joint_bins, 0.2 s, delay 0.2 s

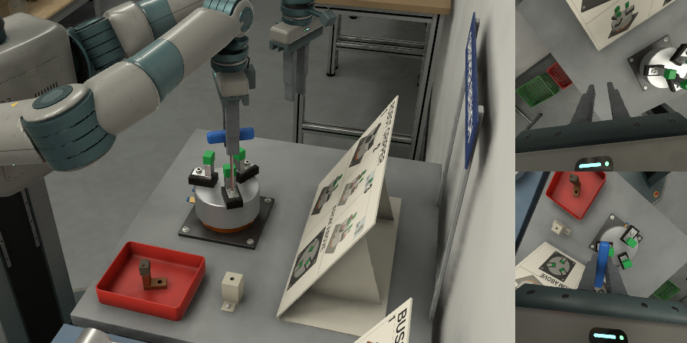R joints 108 -4 -82 84 -73 99 -134, 509 155 235, 0 0 -100, -70 71 0, 17. L joints 118 67 -95 111 107 -105 -140, 496 416 227, 0 0 -100, -9 -100 0, 28. Torso joints 636. Base. Camera 1092 -637 877, -45 68 -58, 84 55 0

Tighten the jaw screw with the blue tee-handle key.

133 128 121 127 134 123 204 0 128 128 128 128 128 128 128 55 128 128 128 128
